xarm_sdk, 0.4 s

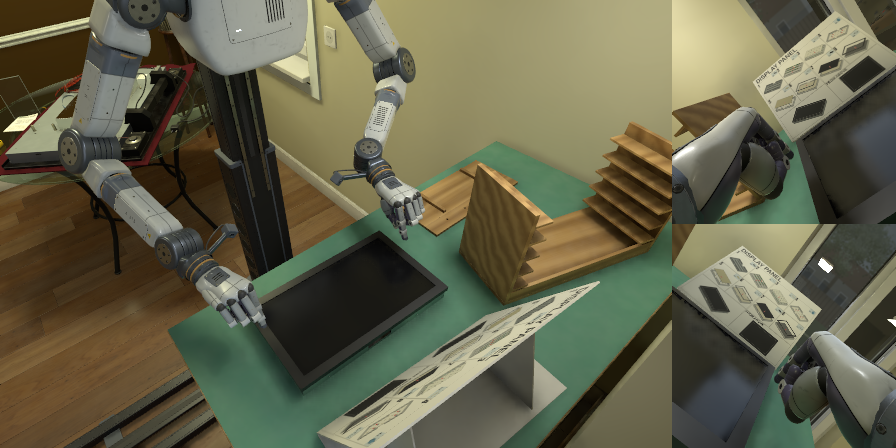R 519 -306 87, 60 12 -79, 78 16 61, 0, tips 21 44 80, 18 45 124, 6 43 74, -10 40 66, -23 39 60. L 528 72 88, 59 -12 -79, -78 16 -61, 0, tips 21 -44 80, 18 -45 124, 6 -43 74, -10 -40 67, -22 -39 60. Base. Camera 993 -454 763, -60 43 -68, 62 79 -5
right.set_servo_cartesian([518.8, -306.4, 87.0, 142.5, 0.0, 101.6])
right.set_gripper_position(0)
right.move_thumb(21.0, 43.8, 80.3)
right.move_index(17.6, 45.5, 123.7)
right.move_middle(5.8, 43.2, 74.1)
right.move_ring(-10.0, 40.0, 66.1)
right.move_little(-22.6, 39.2, 60.2)
left.set_servo_cartesian([527.6, 71.6, 88.5, -142.6, 0.1, -101.7])
left.set_gripper_position(0)
left.move_thumb(21.0, -43.8, 80.3)
left.move_index(17.6, -45.4, 123.6)
left.move_middle(6.3, -43.4, 74.4)
left.move_ring(-10.2, -40.2, 66.5)
left.move_little(-22.1, -38.9, 59.7)
base.move(0.0, 0.0, 0.0)

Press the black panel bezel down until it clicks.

right.set_servo_cartesian([436.3, -329.8, 127.2, 132.4, 0.0, 99.2])
right.move_thumb(21.0, 43.9, 79.9)
right.move_index(17.6, 47.4, 124.7)
right.move_middle(5.8, 43.2, 74.0)
right.move_ring(-10.3, 40.2, 65.6)
left.set_servo_cartesian([441.2, 94.9, 126.3, -132.5, 0.2, -99.8])
left.move_thumb(21.2, -44.2, 80.9)
left.move_index(16.8, -47.6, 124.7)
left.move_middle(6.3, -43.2, 74.2)
left.move_ring(-10.2, -39.9, 66.6)
left.move_little(-21.9, -38.8, 59.9)
base.move(0.1, 0.1, 0.0)
